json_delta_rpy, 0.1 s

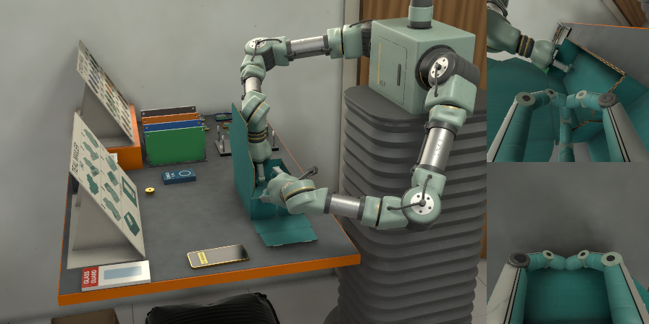R 464 -136 5, -4 -8 -100, -83 56 -1, 6, tips 0 -11 129, 7 1 127, -13 9 131. L 477 65 84, -2 -95 -32, -86 18 -48, 0, tips 0 3 132, 6 -5 133, -4 -6 133. Base. Camera 994 1624 887, -24 -88 -40, -96 28 -3

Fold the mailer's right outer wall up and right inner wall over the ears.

{"right": {"position": {"x": -0.1, "y": 1.1, "z": 0.9}, "rotation": {"roll": -0.3, "pitch": 0.1, "yaw": -0.1}, "grip": 0.06, "thumb": {"thumb_x": 0.0, "thumb_y": -7.1, "thumb_z": 3.4}, "index": {"index_x": 8.6, "index_y": 4.3, "index_z": 4.9}, "middle": {"middle_x": -9.2, "middle_y": 5.3, "middle_z": 6.1}}, "left": {"grip": 0.09}}
